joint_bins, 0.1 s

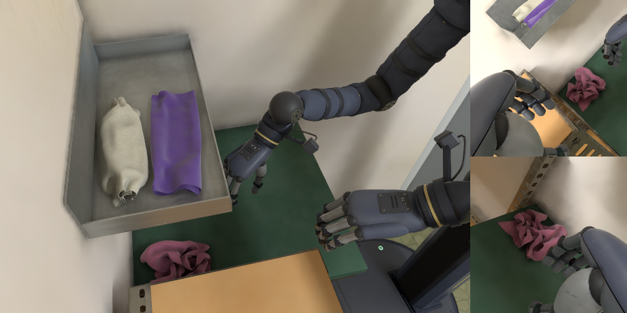R joints 13 12 -12 99 23 -64 -4, 564 -151 130, 10 13 -99, 94 32 14, 46, tips 15 16 124, 21 77 126, 4 78 126, -13 78 122, -28 80 109. L joints 78 45 -96 134 24 -69 78, 464 64 291, 22 -10 -97, -89 38 -25, 46, tips 15 -16 124, 21 -77 126, 4 -78 126, -13 -78 122, -28 -80 110. Torso joints 917. Camera 713 286 818, -18 -62 -76, -96 28 -1

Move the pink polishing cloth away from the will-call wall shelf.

130 129 124 125 128 132 130 124 128 128 128 128 128 128 128 128 128 128 128 128 128 128 128 128 128 128 128 128 128 128 124 128 128 128 128 128 128 128 128 128 128 128 128 128 128 128 128
